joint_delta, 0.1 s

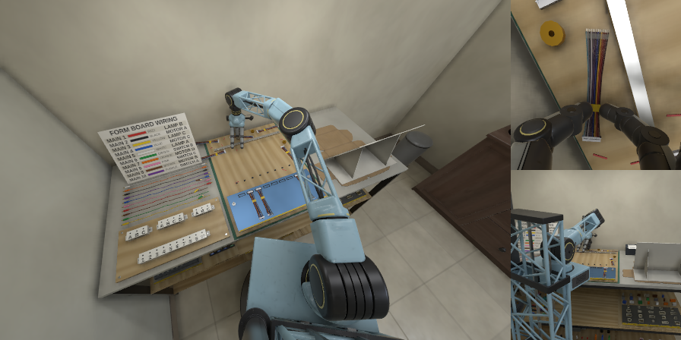R joints -9 79 59 47 -60 75 -137, 875 429 32, 2 1 -100, -99 -11 -2, 8, tips 0 -17 176, 30 125 157, 0 15 178, -30 125 157. Torso joints 487. Base. Head 7 54. Camera 13 212 827, 59 7 -81, 12 -99 0

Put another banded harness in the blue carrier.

R500500499500499499501496t500502500i500500500m500497500r500500501 B500500500
